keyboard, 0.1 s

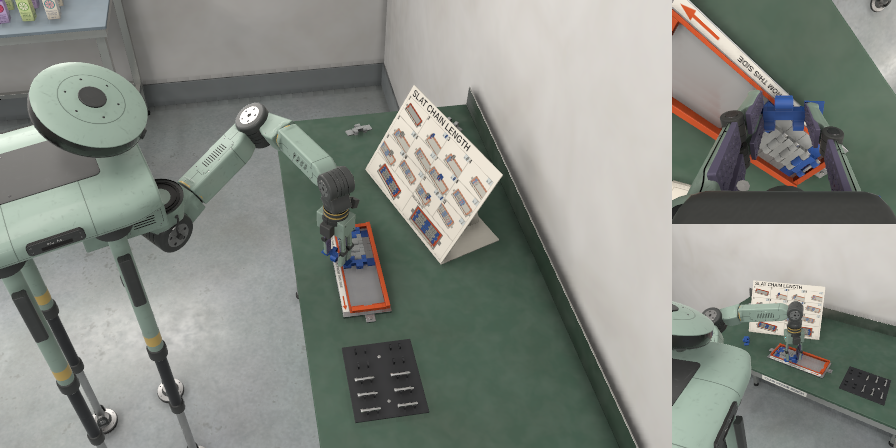R -8 1399 1212, -1 100 0, -80 -1 60, 42. Base. Camera 2349, 0 73 68, 100 1 0

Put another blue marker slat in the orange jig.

> d13 s6 q9 x8
